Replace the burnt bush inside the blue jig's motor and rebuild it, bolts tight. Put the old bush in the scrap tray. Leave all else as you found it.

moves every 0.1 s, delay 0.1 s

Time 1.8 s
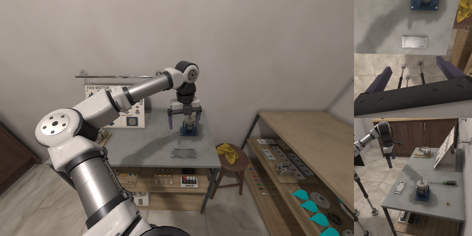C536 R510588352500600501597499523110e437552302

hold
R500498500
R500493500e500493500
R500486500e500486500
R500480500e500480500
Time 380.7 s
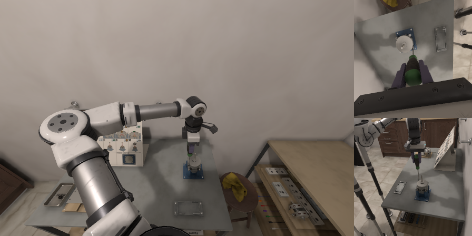C536 R519617344501600501488501401029e437554303

R500502501500561500500
R501502501500561500500e498522507
R501502501500562500500
R500502501500562499500
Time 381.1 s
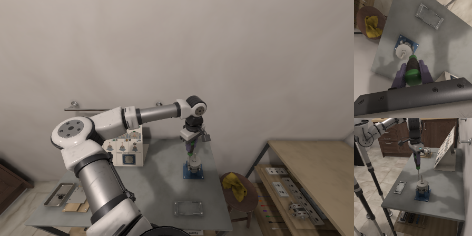C536 R519617344500600500417500444029e436562306

R500502500500562499500
R501502500501562499500
R501501500501562499500
R501501501500561499500
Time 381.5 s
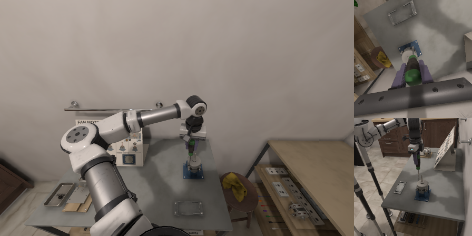C536 R519617344500600501404500529029e436568308

R501501501500561499500
R501501500500562499500e500501500
R501501500500562499500
R501501500500561499500
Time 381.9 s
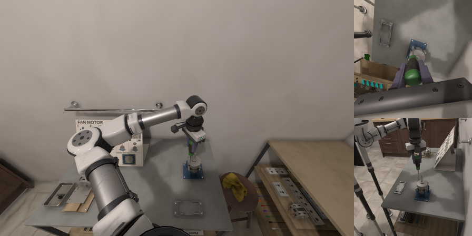C536 R519617344500600500461500592029e436572309

R501501500500561499500e499498499
R500501500500561499500
R500501499500561499500
R500501499500561500500e500501500
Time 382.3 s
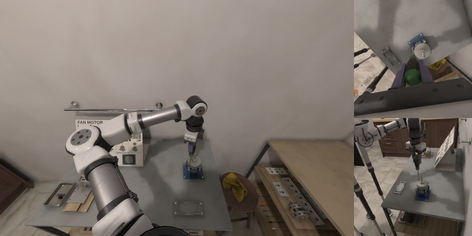C536 R519617344500600500546500589029e436572309

R500501500500561500500e499494498
R500501500500560499500
R500501500500556500500e501507502
R500497500500536500500e500499500
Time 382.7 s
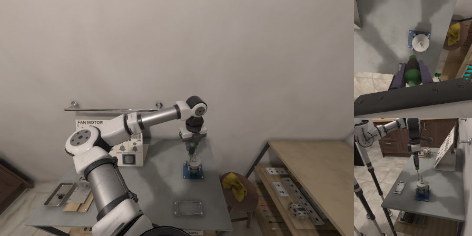C536 R519617344500600501598500521029e436573309

R500493500500510500500e499484496
R500493500500478500500e500475494
R500497500500452500500e500475493
R500500501500440500500
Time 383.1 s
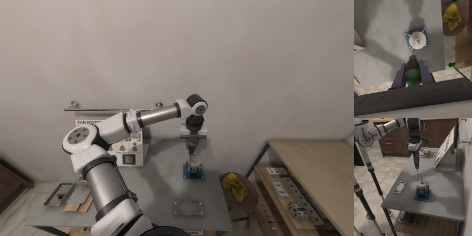C536 R519615344500600501600500503029e436568308

R500500501500438500500e501486496
R500499500500438500500e500491497
R500500500500438500500
R500500500500439500500
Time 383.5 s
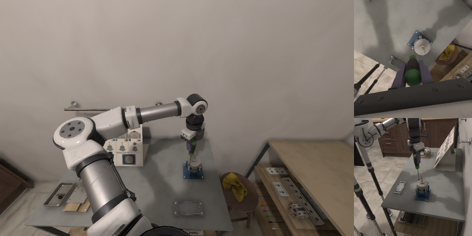C536 R519615344500600500561500579029e436561306

R501500501500439500500
R500500500500438500500e500495498
R500500500500438500500e500498499
R500500500500438500500e499503500
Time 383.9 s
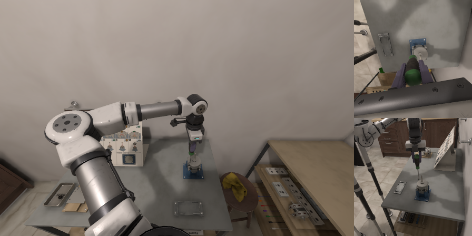C536 R519615344500600500477500597029e437555305

R499499501500438500500e500500499
R499499500500438500500e500504501
R499500500500438501500e500499500
R500501500500438501500e501497500
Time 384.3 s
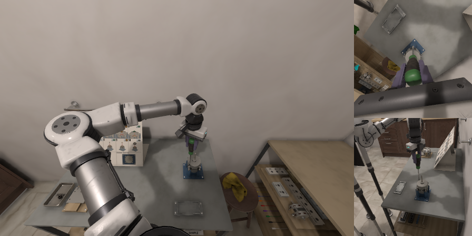C536 R519615344501600500410501543029e437556304

R500500500500438500500e501497499
R500499500500438500500e499503500
R499500499500438500500e500499499
R500500500500438501500e499502501
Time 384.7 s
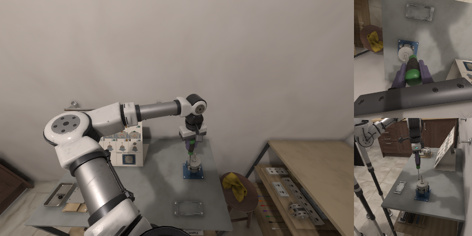C536 R519615344501600501410501456029e437556304

R500500499500438501500e500497499
R500502500500438500500
R499503500500442500500
R500504499500463500500
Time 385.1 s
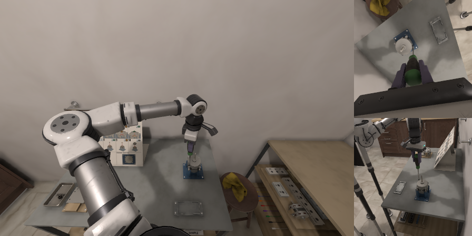C536 R519615344501600501478501402029e437553303

R500504499500486500500
R500503500
hold
hold
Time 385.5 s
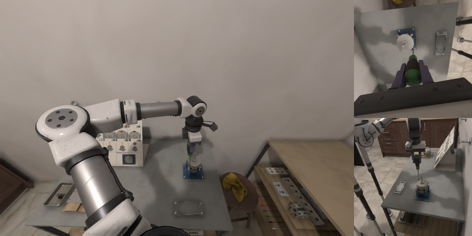C536 R519616344501600501511501401029e438550302

R500502501500525500500e496513504
R500502501500550500500
R500502501500562500500
R500502501500563499500
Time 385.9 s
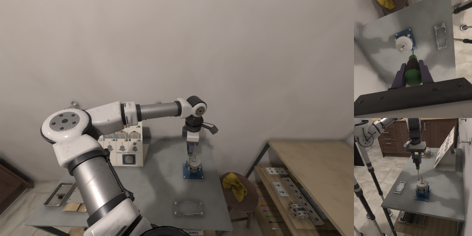C536 R519617344500600501478501402029e437554304

R500502501500563499500
R500502501500563499500
R501502501500563500500e497522506
R501502500501563500500
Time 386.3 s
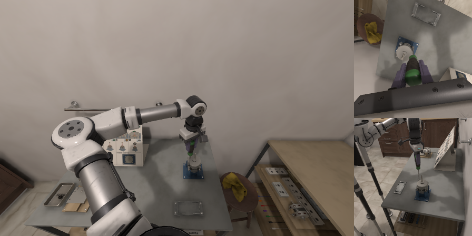C536 R519617344501600500410501456029e436562306

R501502500501563499500
R500502501500563499500
R501502501500563499500
R501501500500563499500
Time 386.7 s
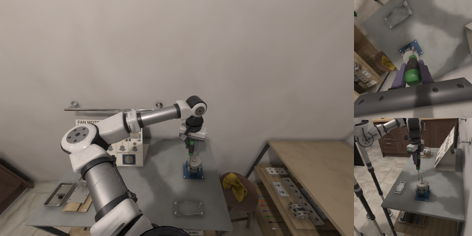C536 R519617344500600501405500532029e436569309

R501502500500563499500e500505501
R501502500500563499500e498501499
R501501500500563499500
R501501500500563499500e500505501
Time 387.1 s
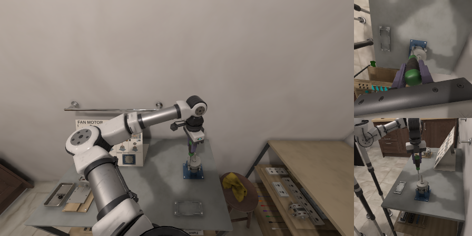C536 R519617344500600500477500597029e436571309

R500502500500563499500e499496498
R500502499500563499500
R500502499501562499500
R500502500500562500500e499499499
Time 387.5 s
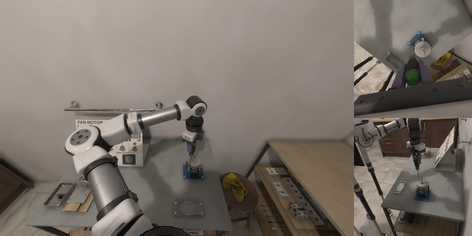C536 R519617344500600500563499578029e436572309

R500502501500563500500e500495499
R500501500500559500500
R500497500500538500500
R500493501500510500500
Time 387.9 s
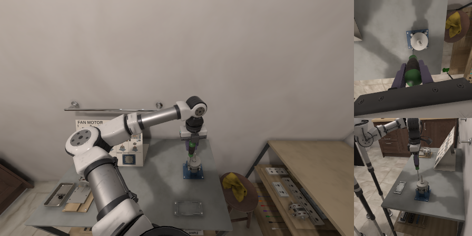C536 R519617344500600501600500501029e436573309

R500493500500477500500
R500497500500452500500
R500500500500441500500
R500500501500439500500
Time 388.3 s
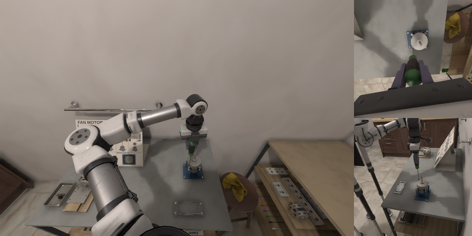C536 R519615344500600501597500523029e436570309

R501500500500438500500
R500500500500438500500
R500500500500438500500e500489496
R500500500500438500500e500493497
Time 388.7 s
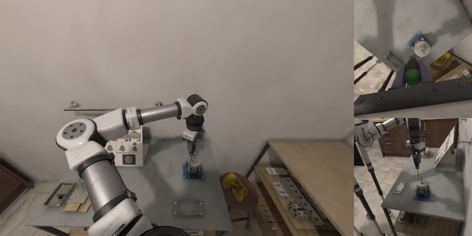C536 R519615344500600501543500590029e436562307

R500500501500438500500
R500499501500438500500
R500499500500438500500e501488496
R499500500500438500500e499497498
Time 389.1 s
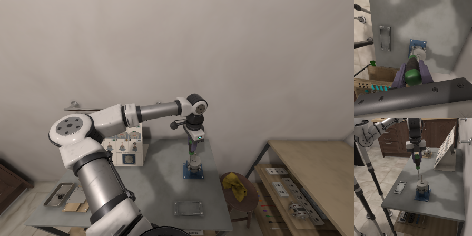C536 R519615344500600500456500590029e437557305

R499501500500438500500e500497498
R499500500500438500500e499503500
R500499500500438501500
R500500500500438501500e501495499
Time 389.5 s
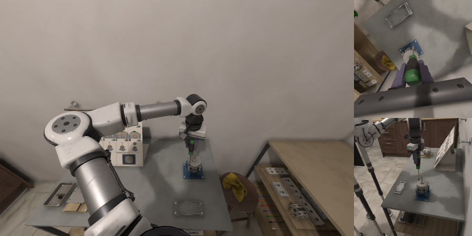C536 R519615344501600500402501521029e437556304

R500500500500439501500e499503501
R499500499500439500500e498504500
R499500500500438500500e499500499
R500500500500438500500e500500500
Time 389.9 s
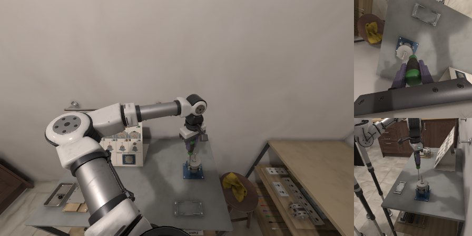C536 R519615344501600501422501438029e437556304

R500501500500438500500
R500503499500442501500e503487496
R500504499500463501500
R501505500500485500500
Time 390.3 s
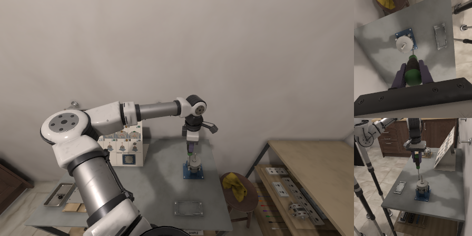C536 R519616344500600501498501400029e437553303

hold
R499502500
hold
hold
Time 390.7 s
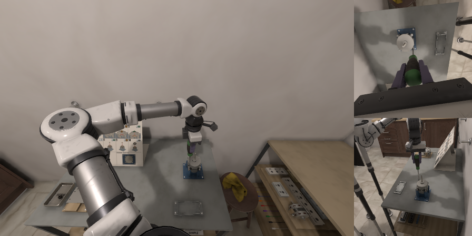C536 R519617344500600501512501401029e437552303

R500502501500526500500
R500502501500551500500
R500502501500562500500
R500502501500562500500
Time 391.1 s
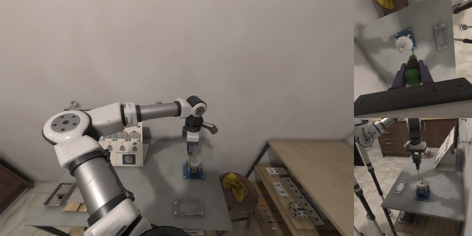C536 R519617344500600501478501403029e437555304

R500502501500563499500
R500502501500563499500
R501502501500563500500e497522506
R501502500501563500500
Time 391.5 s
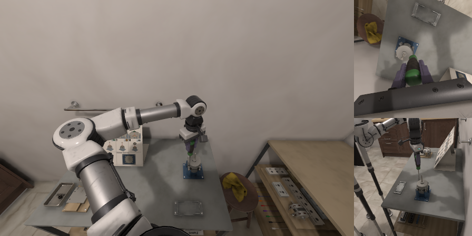C536 R519617344501600500410501456029e436563306

R501502500501564499500
R500502501500564499500
R501502501500563499500
R501501500500563499500
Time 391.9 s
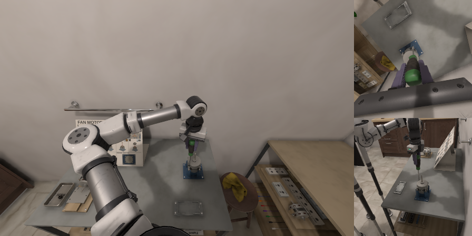C536 R519617344500600500410500543029e436570309

R501502500501563499500e500502500
R501502500500563499500
R500502500500563499500
R500502500500563499500e499500499
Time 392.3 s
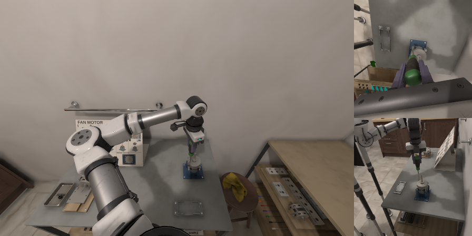C536 R519617344500600500477500597029e436572310

R500502500500563499500e500493498
R501502500501563500500
R501502500501563500500
R500502500500563500500e499498499
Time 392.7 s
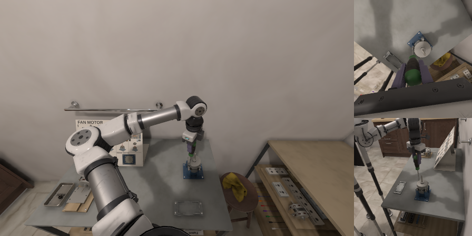C536 R519617344500600500562500578029e436572310

R499502500500563499500
R499501500500559499500
R500497501500538500500
R501493501500511500500
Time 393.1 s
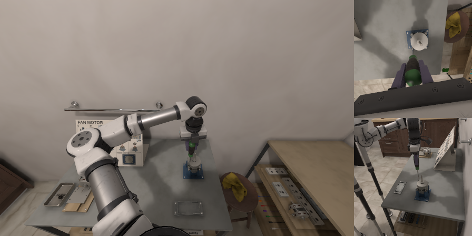C536 R519617344500600501600500502029e436574310

R501494500501478500500
R500497499501453500500
R500500500500441500500
R500500501499438500500
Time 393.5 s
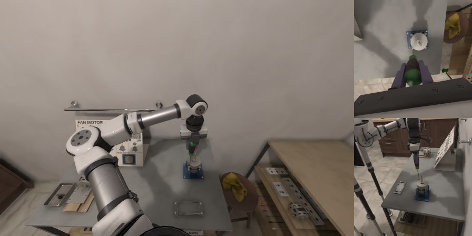C536 R519615344500600501597499523029e436571309

R500500501499438500500
R500500500500438500500
R500500500500438500500
R500499500500438500500e500488496
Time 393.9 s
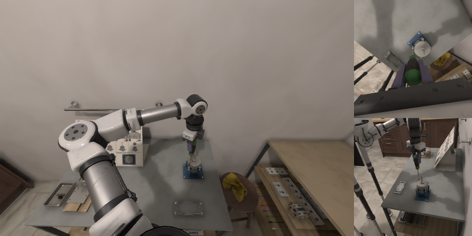C536 R520615344500600500543500590029e436564307

R500499500500438500500
R500500500500438500500
R499500501500438500500
R499500500500438500500e500495497
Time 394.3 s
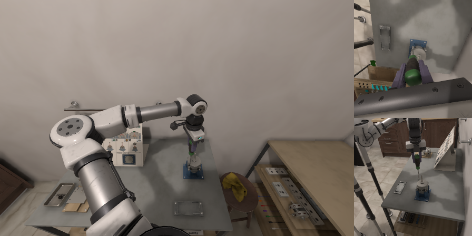C536 R520615344501600500456500590029e437558305

R499500500500438500500e500500499
R500500500500438500500e501502501
R500499500500438501500e500499500
R500500500500438501500e500499500
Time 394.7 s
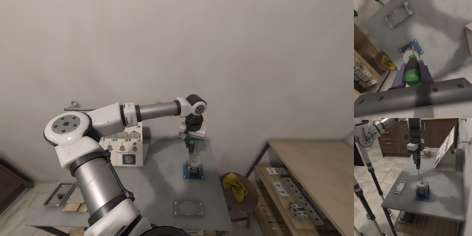C536 R519615344501600500402501521029e437556304

R499500500500438500500e500501500
R499500500500438500500e499503500
R500500500500438500500e500498499
R500500499500438500500e501501501
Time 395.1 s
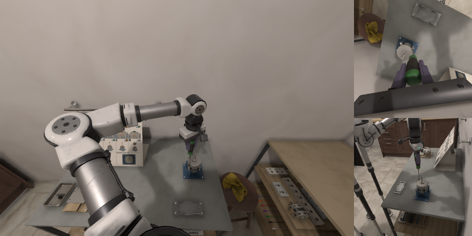C536 R519615344501600501422501437029e436556304

R500501499500438501500e501497500
R500503500499443500500
R500505500500463500500
R499505500
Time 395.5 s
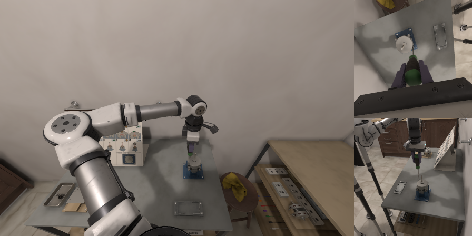C536 R519616344501600501498501400029e437554304

R500503500500498500500
hold
R500502500500500500500
hold
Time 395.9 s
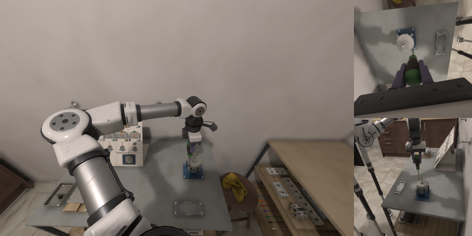C536 R519617344500600501511500401029e437553304

R500502500500504500500
R500502500500525500500
R500502501500548500500
R500502501500561499500
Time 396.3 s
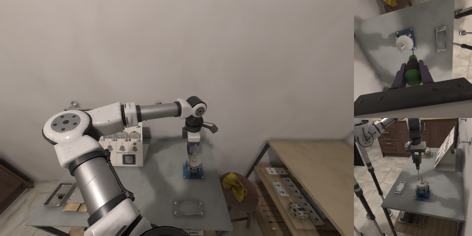C536 R519617344500600501489501401029e437554304

R500502501500563499500e496524506
R500502500500563499500
R500502501500563500500
R501502501500563500500
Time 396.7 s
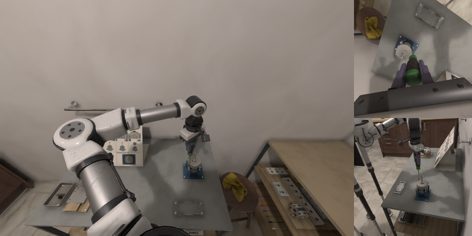C536 R519617344501600500416501446029e436562306

R501502500501563500500
R500502500501564499500
R500502500500564499500e499520504
R501502501500563500500
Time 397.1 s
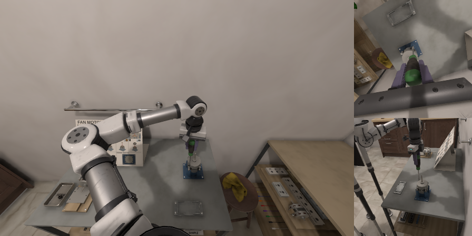C536 R519617344501600501406500533029e436569308

R501502500500563500500e500512503
R500502500500563499500e499500499
R500502500500563499500
R501502500500563500500
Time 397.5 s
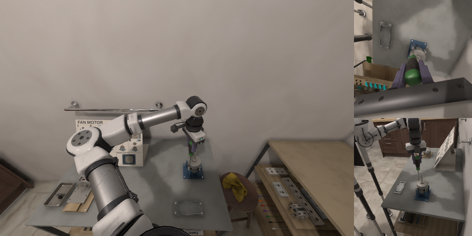C536 R519617344501600500467500594029e436573309

R501502500500563500500e499497499
R500502500500563499500e498494497
R500502500500563499500
R500502500501564500500e500505501
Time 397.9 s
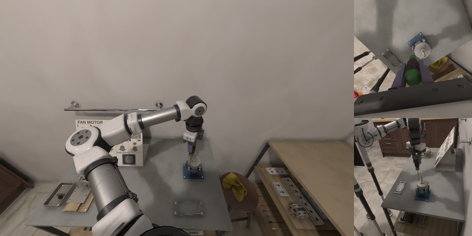C536 R519617344501600500553500585029e436572309

R500502500500564500500e499497499
R500502500500563499500
R500501500500559500500
R500497500500538500500e500500500
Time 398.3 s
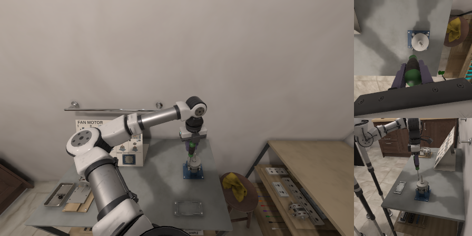C536 R519617344500600500599500512029e436573309

R500493500500511500500e499484496
R500493500501478500500e499474493
R500497500500453500500e501475494
R500500500500441500500
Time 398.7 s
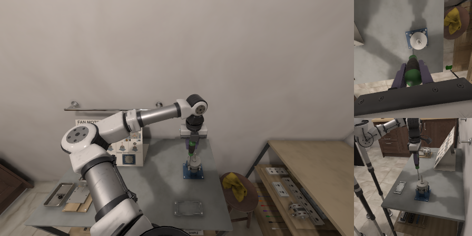C536 R519615344500600501599500513029e436568308

R500500501500438499500e501487496
R500500500500438500500e500491497
R500500500500438500500
R501500500500438500500
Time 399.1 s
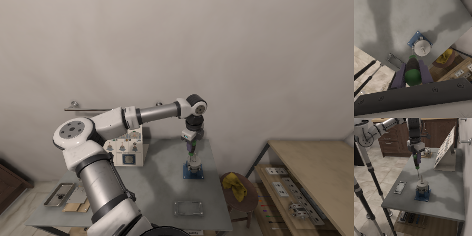C536 R519615344500600500553500585029e436562306

R500500501500438500500
R500500501500438500500e501494498
R500500500500438500500e500499499
R500500500500438500500e500500500
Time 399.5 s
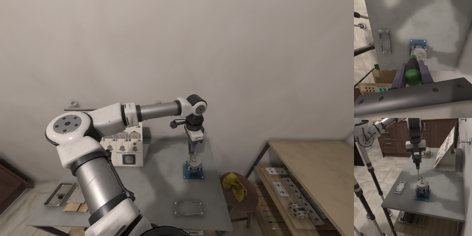C536 R519615344501600500466500594029e437556305

R499499500500438500500e499500499
R499499500500438500500e501497499
R499500500500439500500e500502500
R500500500500439501500e500500500
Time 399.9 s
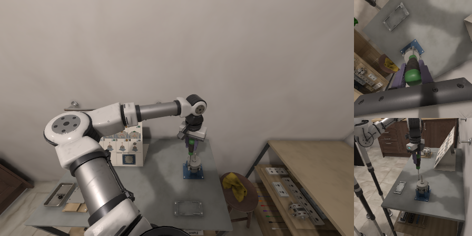C536 R519615344501600501405501532029e437555304

R500500500500438500500e501497499
R500500500500438500500e499503501
R499500500500438500500e499501500
R499500500500438501500e500503501
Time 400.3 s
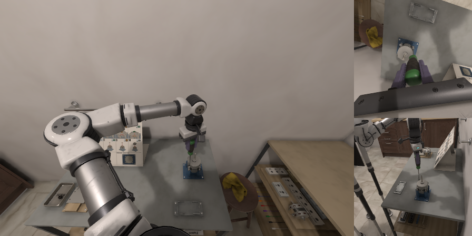C536 R519616344501600501415501447029e436556304

R500500499500438501500e501499500
R500502499500438500500
R500503500500442500500
R500504500500463500500
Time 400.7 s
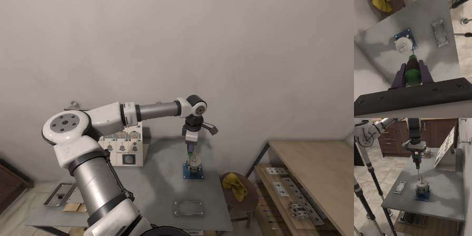C536 R519616344500600501489501401029e437554304

R500504500500485500500
R500504500
R499502500500500500500
hold
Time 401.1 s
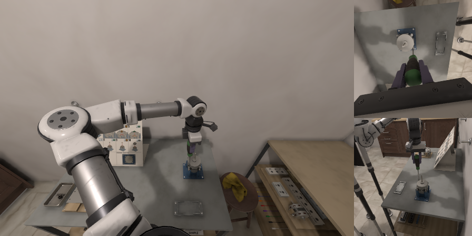C536 R519617344500600501512501401029e438551303

hold
R500502501500525500500e497514505
R500502501500550500500
R500502501500562500500
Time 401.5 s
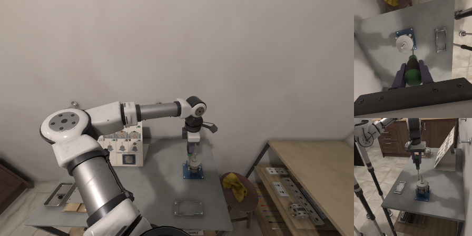C536 R519617344500600501489501401029e437553303

R500502501500563499500
R500502501500563499500
R500502500500564500500
R501502500501564500500
